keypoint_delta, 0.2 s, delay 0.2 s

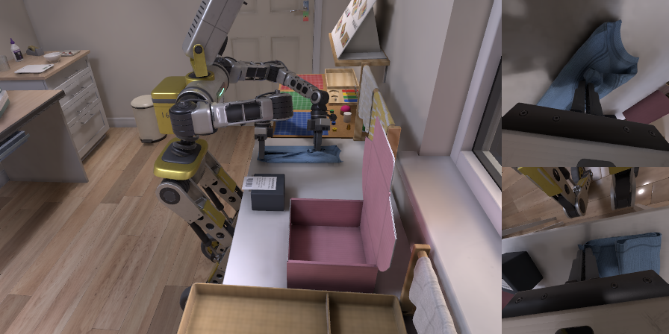R -3 782 1271, -6 93 -35, 12 36 93, 3. L 229 783 1307, -9 87 -49, 37 -43 -83, 4. Base. Camera 810, -3 55 83, 100 6 0

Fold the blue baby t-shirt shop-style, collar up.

R500482501500500503498497494 L500482491500501499498504507 B500500500
